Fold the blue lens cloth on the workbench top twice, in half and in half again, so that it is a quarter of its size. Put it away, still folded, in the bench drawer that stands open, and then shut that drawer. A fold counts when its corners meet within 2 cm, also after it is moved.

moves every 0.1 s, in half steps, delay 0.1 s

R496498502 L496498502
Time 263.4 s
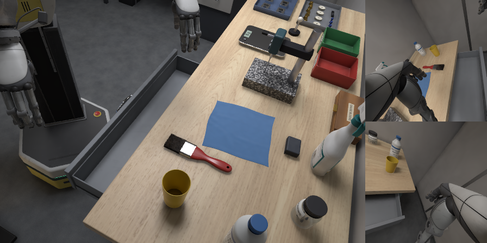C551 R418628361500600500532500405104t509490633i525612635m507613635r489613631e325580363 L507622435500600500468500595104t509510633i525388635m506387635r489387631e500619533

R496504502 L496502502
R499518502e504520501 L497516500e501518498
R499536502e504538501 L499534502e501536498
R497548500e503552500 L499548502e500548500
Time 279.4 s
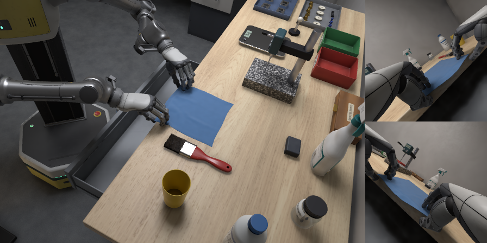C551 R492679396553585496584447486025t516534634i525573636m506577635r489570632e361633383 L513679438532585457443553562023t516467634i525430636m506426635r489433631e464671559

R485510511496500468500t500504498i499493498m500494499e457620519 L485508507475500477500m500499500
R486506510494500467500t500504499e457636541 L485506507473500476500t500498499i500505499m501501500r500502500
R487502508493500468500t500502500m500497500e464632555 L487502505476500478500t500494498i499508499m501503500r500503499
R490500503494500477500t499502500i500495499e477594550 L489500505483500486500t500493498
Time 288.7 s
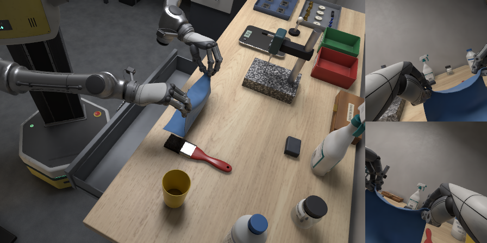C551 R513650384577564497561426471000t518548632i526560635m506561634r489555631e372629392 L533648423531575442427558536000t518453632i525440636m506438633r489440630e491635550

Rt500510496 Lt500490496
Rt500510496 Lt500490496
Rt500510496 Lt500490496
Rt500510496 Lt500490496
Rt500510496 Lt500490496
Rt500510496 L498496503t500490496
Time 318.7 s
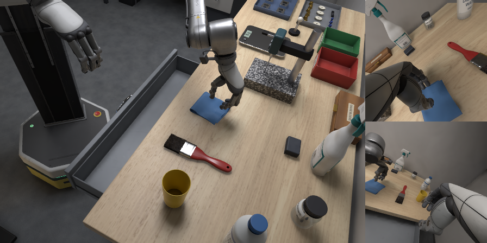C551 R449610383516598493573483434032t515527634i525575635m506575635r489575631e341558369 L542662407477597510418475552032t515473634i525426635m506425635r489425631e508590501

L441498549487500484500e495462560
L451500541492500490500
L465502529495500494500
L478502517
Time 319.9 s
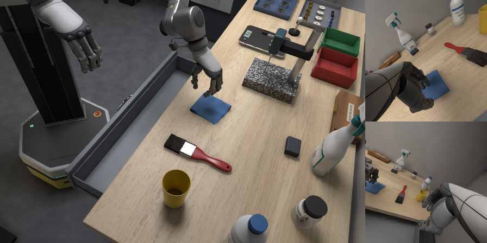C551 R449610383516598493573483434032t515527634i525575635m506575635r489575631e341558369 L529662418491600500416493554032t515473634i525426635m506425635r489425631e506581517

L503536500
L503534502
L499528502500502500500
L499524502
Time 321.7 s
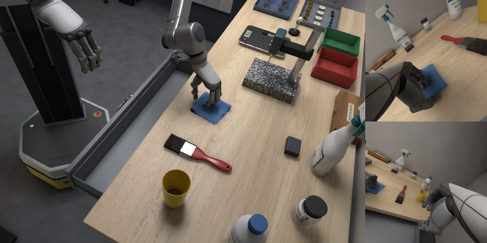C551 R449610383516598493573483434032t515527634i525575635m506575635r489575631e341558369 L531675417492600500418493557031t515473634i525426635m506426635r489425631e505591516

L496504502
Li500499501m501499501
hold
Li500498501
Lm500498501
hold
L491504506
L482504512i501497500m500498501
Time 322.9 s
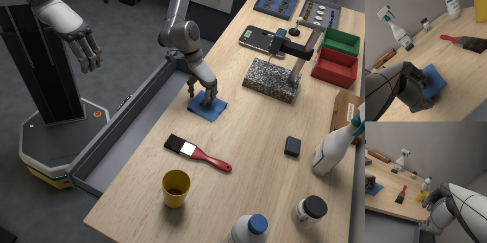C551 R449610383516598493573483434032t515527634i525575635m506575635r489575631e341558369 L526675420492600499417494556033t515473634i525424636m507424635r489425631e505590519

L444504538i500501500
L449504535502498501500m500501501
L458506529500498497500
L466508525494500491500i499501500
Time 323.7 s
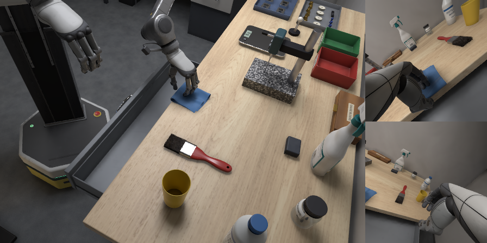C551 R449610383516598493573483434032t515527634i525575635m506575635r489575631e341558369 L512676430505599491416509554032t515473634i524425636m507424636r489425631e502593529

L486518510477500464500m499502500
L488516506480500469500m499503499
L491512506485500477500
L494510505489500485500m500504499
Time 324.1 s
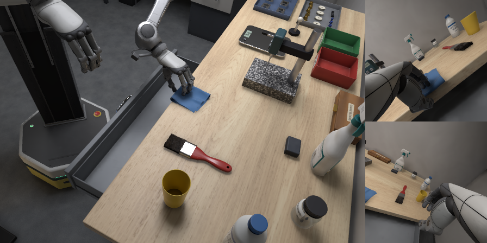C551 R449610383516598493573483434032t515527634i525575635m506575635r489575631e341558369 L510678431529592476422538550033t515473634i525426636m506423636r489425631e496608535

Lm500505499
hold
Lm500506499
Lm500507499
L496504502499500502500t500498500i500502500m500504499r500502500
L495504504495500497500t501494500i500506500m500502499r500505500
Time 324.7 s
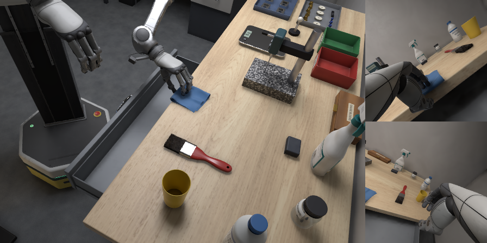C551 R449610383516598493573483434032t515527634i525575635m506575635r489575631e341558369 L510678431536589471425546548033t515473634i525426636m506423636r489425631e493612537

L491504506492500490500t501491500m500501499r500509500
L487504508490500483500t501495500i500507500r500505500
L486506510485500480500t501496500i500508499r500505500
L486506510481500475500t500500499i500504499r500502500e475542507
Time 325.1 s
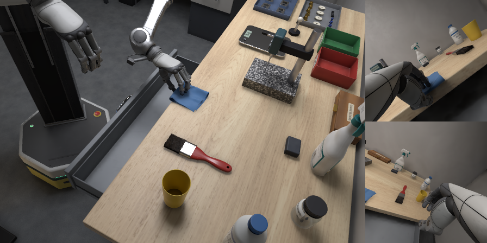C551 R449610383516598493573483434032t515527634i525575635m506575635r489575631e341558369 L509678431542584467429553546023t516466634i525429636m507424635r489431632e491616538

L486506510482500470500t501489497i499509497m500504499r500502500
L485504507482500470500t500499500i500504499m500501500r500502500
L488500506485500477500t500499501i500504500m500504500r500503500
L491500506490500486500m500506501
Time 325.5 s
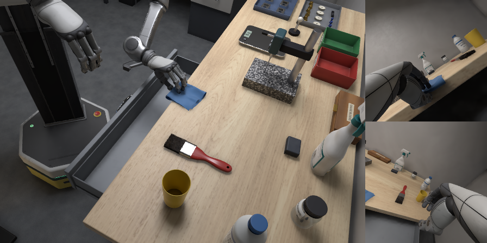C551 R449610383516598493573483434032t515527634i525575635m506575635r489575631e341558369 L508679432557570457441571538014t517460633i525434635m506426635r489433632e485625540

Lm500509500
Lt501489497i499507498m500502499r500502500
Lt503474490i497516494m500504497r500503500
L497498500t503471487i497518493m500505497
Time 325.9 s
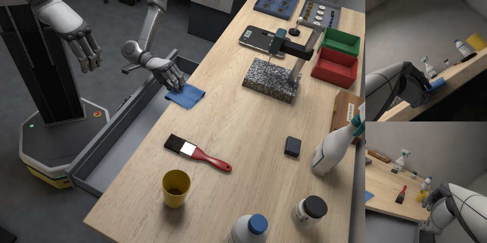C551 R449610383516598493573483434032t515527634i525575635m506575635r489575631e341558369 L507679433561565454445576535010t517461634i525436636m506433635r489436632e483628540

Lt501482492i498514495m500504499
Lt501485494i499513496m500502500
Lt500488495i499511496m499500500r500501499
Lt500492497i498509497r500502499
Lt500493498i498508497
L497494500500502500500t500490497i498510497m500501500
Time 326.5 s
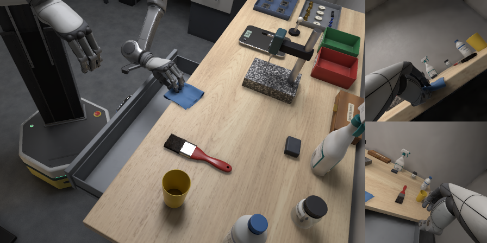C551 R449610383516598493573483434032t515527634i525575635m506575635r489575631e341558369 L507679433561565454445576535002t518454632i525438635m506433634r489438631e483628540

L496486502t501489496
L496482502t501489496m501502500
L495484504t501489495i498511496r500501500
L495486504t501489496
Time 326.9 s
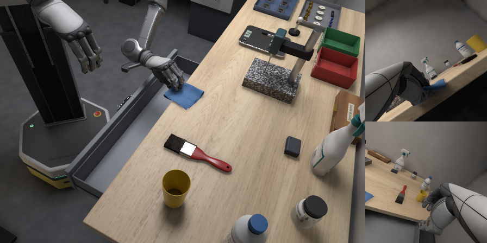C551 R449610383516598493573483434032t515527634i525575635m506575635r489575631e341558369 L507677433561565454446576535002t518453633i525438636m506433634r489439631e484626541

L496488502t501489496r500501500
L498488499502500501500t501489496
L500484497505498503500t501489495i499512496
L501474498512498511500t501489495
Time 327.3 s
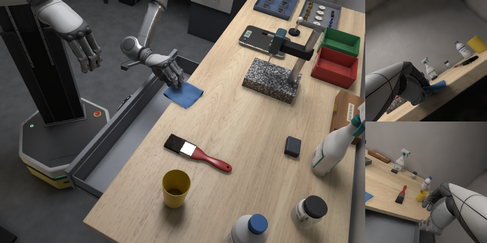C551 R449610383516598493573483434032t515527634i525575635m506575635r489575631e341558369 L506675433561565454445576536002t518453633i525438636m507434634r489440631e484625541

L501462496517500517500t501489495
L498452496523508523500t501488496e542420496
L492444497528516527500t501488496e551388494
L485442497530526526500t501488496e557350489
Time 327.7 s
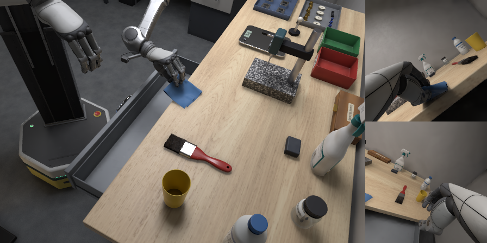C551 R449610383516598493573483434032t515527634i525575635m506575635r489575631e341558369 L507669432552576461438565544001t518454632i526439636m507434634r489440631e489616541

L481444496529536525500t501488495i497511496m499503499r500501500
L476454496527544524500t501488495
L473468493528548520500t501488495
L470486491526550511500t501488495m500502499
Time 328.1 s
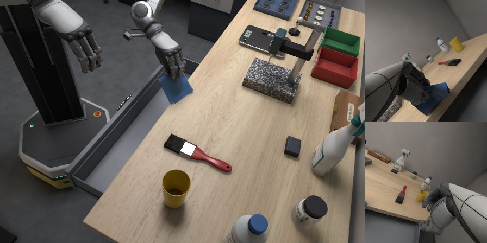C551 R449610383516598493573483434032t515527634i525575635m506575635r489575631e341558369 L503659432529591469442542570001t518453633i525439636m506435634r489441631e499582538

L472502488525552506500t501488495
L470514486525554503500t501488495
L472520485524556500500t501488496
L472520485523556499500t501488496
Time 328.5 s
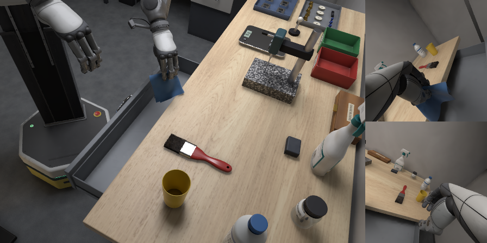C551 R449610383516598493573483434032t515527634i525575635m506575635r489575631e341558369 L496659429514597480470523592000t518453633i525439636m506435634r489441631e501563530

L472522485523556499500t501488496
L472528485523552499500t501488495i498512496r500501500
L473536483521548498500t501488495m500502500e517524458
L478550487520544497500t501488495e517534451
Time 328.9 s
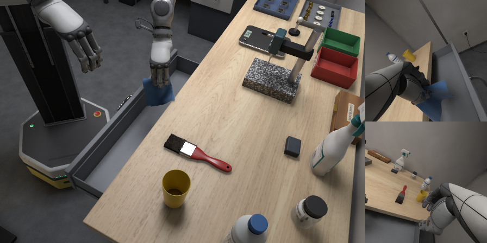C551 R449610383516598493573483434032t515527634i525575635m506575635r489575631e341558369 L491665427509599492507507599000t518453633i525438636m506435634r489441631e503565524

L481566492521538495500t501487495i498513495e518544447
L486576492519532494500t501487495
L487582491517526493500t501487495m500503499
L489580485517520493500t501487495
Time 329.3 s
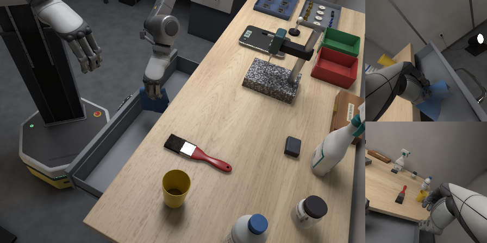C551 R449610383516598493573483434032t515527634i525575635m506575635r489575631e341558369 L487678424510599504534493594000t518453633i525439636m506435635r489442631e507573514

L487570481516514492500t501487495
L482556473516510492500t501487495
L479548468514504490500t501487495
L476538461513500492500t501487495
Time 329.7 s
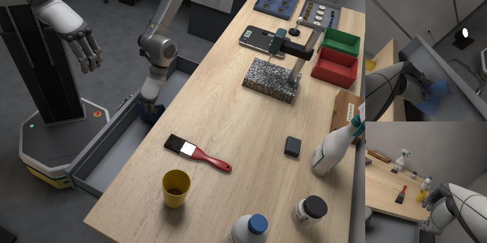C551 R449610383516598493573483434032t515527634i525575635m506575635r489575631e341558369 L485693421516598514544481588000t518453633i526439636m506436634r489442631e508585502

L474534460513500492500t501487495
L477530457513500492500t501487495
L476530458513500492500t501487495
L476526458512500494500t501487495
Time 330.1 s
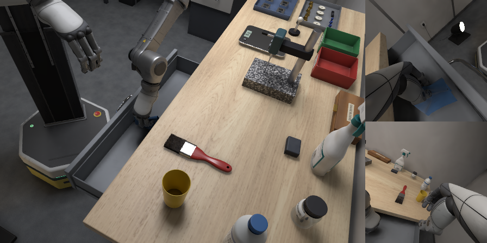C551 R449610383516598493573483434032t515527634i525575635m506575635r489575631e341558369 L481701413521595523543470585000t518453633i526439636m506436634r489442631e507595489

L474524457512500494500t501487495
L477524459510500492500t501487495
L478522462509500494500t501487495
L479518463506500495500t501487495
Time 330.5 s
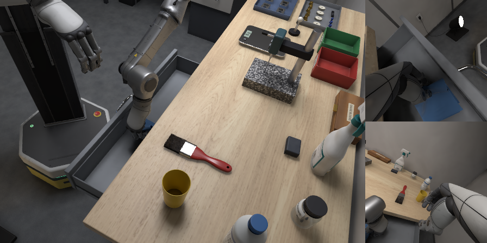C551 R449610383516598493573483434032t515527634i525575635m506575635r489575631e341558369 L477707404525592531541461582000t518453633i526439636m506436634r489442631e504602477

L480514466505500496500t501486495e481516450
L481510472t501486495
L486506478t501486495
L490502483t501486494r500501500
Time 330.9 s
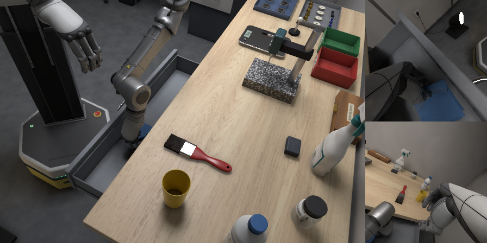C551 R449610383516598493573483434032t515527634i525575635m506575635r489575631e341558369 L473711397527590535540456580000t518453633i526439636m506436634r489442631e500606467

L492500490t501486494
Lt501486494
Lt501486495
Lt501486495
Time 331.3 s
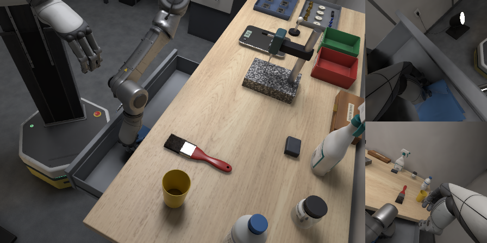C551 R449610383516598493573483434032t515527634i525575635m506575635r489575631e341558369 L472711395527590535540456581000t518453633i526439636m506436634r489443631e499608465

L497498500t501486495
Lt501486494
Lt500492496i498509496m500501499r500497501
Lt499504499i499500498m500497500r500491501
Lt497515501i499492499m500493501r500487500
Lt497517501i499489500m500493501r500488500
Lt497515501
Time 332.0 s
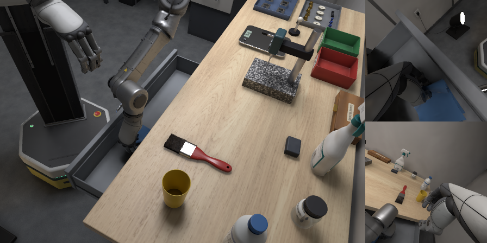C551 R449610383516598493573483434032t515527634i525575635m506575635r489575631e341558369 L472711394527590535540456581006t517457633i525437635m506433635r489435632e499608465

Lt499506500
Li500499500
hold
hold
hold
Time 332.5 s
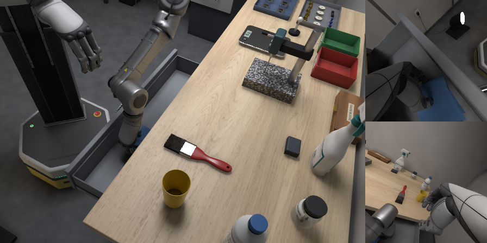C551 R449610383516598493573483434032t515527634i525575635m506575635r489575631e341558369 L472711394527590535540456581027t515471634i525428635m506428635r489428632e499608465

L497496500
L497494500
L495488497497500500500
L495484494
L494478491496500502500
L492474490495500504500
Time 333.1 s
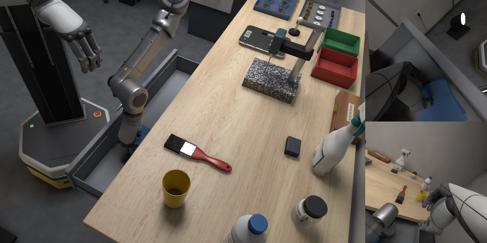C551 R449610383516598493573483434032t515527634i525575635m506575635r489575631e341558369 L472710393527590534540457581027t515471634i525428635m506428635r489428632e499607465

L492462494489500505500
L494450498487500505500
L497432505481500509500
L499418509479500512500
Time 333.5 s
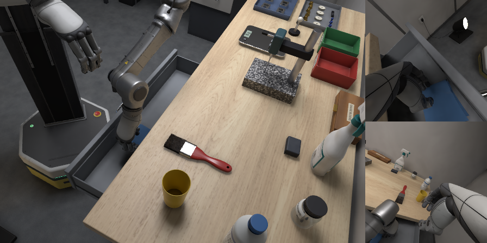C551 R449610383516598493573483434032t515527634i525575635m506575635r489575631e341558369 L471703392524593528541464584027t515471634i525428635m506428635r489428632e501604468

L499416512476500513500
L499424509478500511500
L499444509484500508500
L498462506491500506500
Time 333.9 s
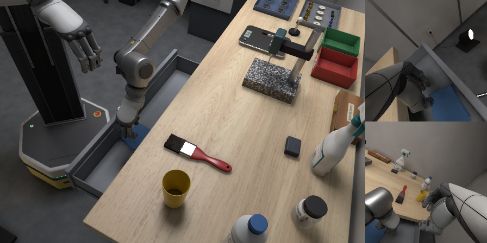C551 R449610383516598493573483434032t515527634i525575635m506575635r489575631e341558369 L470687393517598513544481588027t515471634i525428635m506428635r489428632e506595481

L497480505495500504500
hold
hold
L497498500
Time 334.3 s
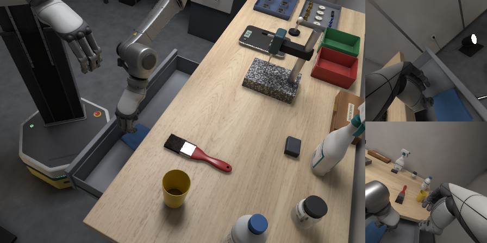C551 R449610383516598493573483434032t515527634i525575635m506575635r489575631e341558369 L470682393514599508544487589027t515471634i525428635m506428635r489428632e507592484

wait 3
L497498500
hold
hold
L492498504497496500500i500501500m500501500r500502500
L481498509492490501500t501496500i500504500m500504500r500506500
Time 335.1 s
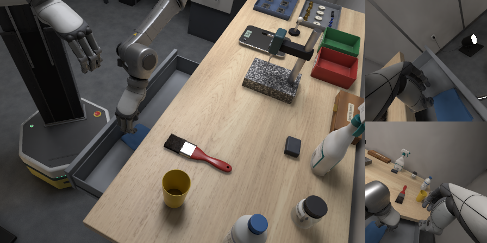C551 R449610383516598493573483434032t515527634i525575635m506575635r489575631e341558369 L470682393514599508544487589027t515471634i525428635m506428635r489428632e507592485

L468498514482480502500i500505500m500505500
L456496521474472506500i500505500m500505500r500506500
L443496526465466507500t500497500i500505500m500505500r500506500
L436496528461462507500t500497500i500505500m500505500r500506500
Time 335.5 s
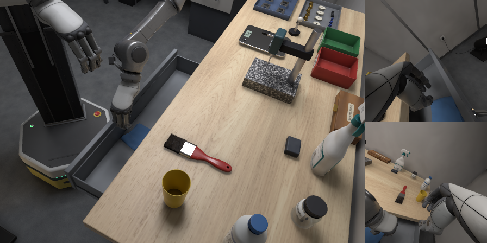C551 R449610383516598493573483434032t515527634i525575635m506575635r489575631e341558369 L464682395511599496530500595018t516467634i525433635m506434635r489435632e506600492

L432498530458458507500i500505500m500505500r500506499
L432498528458458507500t500497501i500505500m500505500r500506499e423642585
L432498528458456507500t500497501i500505500m500505500r500505500e402644580
L432500528458458507500t501496500i500505500m500505500
